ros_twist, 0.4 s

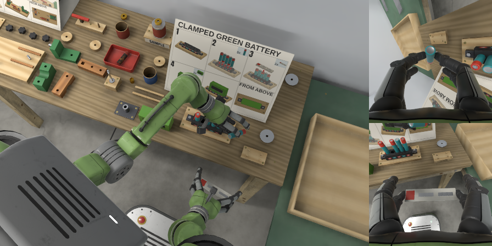R 332 -152 976, 76 -7 -64, -9 -100 0, 126, tips 18 -74 147, 18 74 147, -18 62 146, -18 -62 146. L 530 -130 1012, 6 -72 -69, 21 69 -70, 13, tips 18 13 147, 18 -15 147, -18 -36 146, -18 36 146. Base. Camera 104 -155 2087, 32 17 -93, 45 -89 -1

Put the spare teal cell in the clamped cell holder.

right_twist: {linear: {x: 0.000, y: 0.001, z: 0.000}, angular: {x: 0.00, y: 0.00, z: 0.00}}
right_gripper: {position: 0.126}
right_thumb: {thumb_x: 0.000, thumb_y: 0.000, thumb_z: 0.000}
right_index: {index_x: 0.000, index_y: 0.000, index_z: 0.000}
right_middle: {middle_x: 0.000, middle_y: 0.000, middle_z: 0.000}
right_ring: {ring_x: 0.000, ring_y: 0.000, ring_z: 0.000}
left_twist: {linear: {x: 0.013, y: 0.088, z: 0.025}, angular: {x: -0.07, y: 0.81, z: 0.79}}
left_gripper: {position: 0.000}
left_thumb: {thumb_x: 0.000, thumb_y: 0.000, thumb_z: 0.000}
left_index: {index_x: 0.000, index_y: 0.000, index_z: 0.000}
left_middle: {middle_x: 0.000, middle_y: 0.000, middle_z: 0.000}
left_ring: {ring_x: 0.000, ring_y: 0.000, ring_z: 0.000}
cmd_vel: {linear: {x: 0.000, y: 0.000}, angular: {z: 0.000}}
